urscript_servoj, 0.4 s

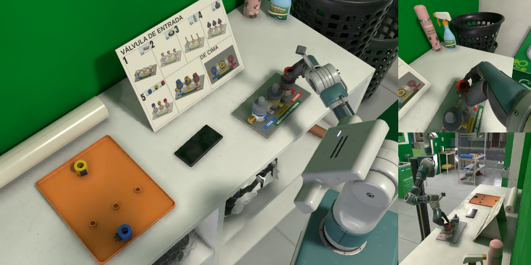R joints -27 33 58 104 23 -63 80, 295 -690 1015, 64 -11 -76, -20 -98 -2, 16, tips 16 26 124, 14 69 125, 6 45 63, -10 43 56, -22 42 51. Torso joints 812. Base. Camera 147 392 2127, 23 -54 -81, -91 -41 1
servoj([-0.4628, 0.5732, 1.0167, 1.8120, 0.3931, -1.0958, 1.3929])
rq_move(211)
set_thumb([0.016, 0.026, 0.124])
set_index([0.014, 0.069, 0.125])
set_middle([0.006, 0.045, 0.063])
set_ring([-0.010, 0.043, 0.056])
set_little([-0.022, 0.042, 0.051])
set_torso([0.812])
set_base([0.000, 0.000, 0.0000])

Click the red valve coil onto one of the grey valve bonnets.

servoj([-0.4549, 0.5581, 1.0001, 1.7955, 0.3823, -1.0727, 1.3910])
rq_move(251)
set_thumb([0.019, 0.063, 0.108])
set_index([0.022, 0.031, 0.107])
set_little([-0.021, 0.042, 0.051])
